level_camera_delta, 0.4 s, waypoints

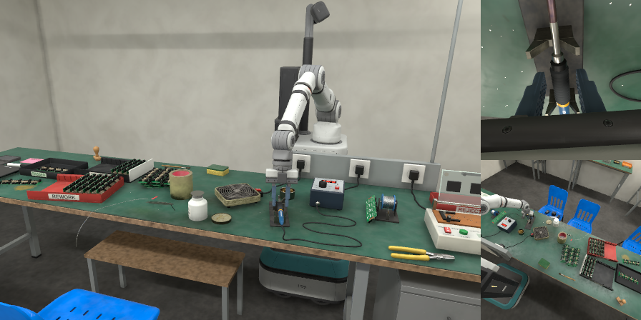R 145 513 1132, -3 97 -22, 100 1 -7, 34. Base. Camera 569, 0 30 95, 100 0 0

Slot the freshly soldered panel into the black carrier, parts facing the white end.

R563446517504504508490
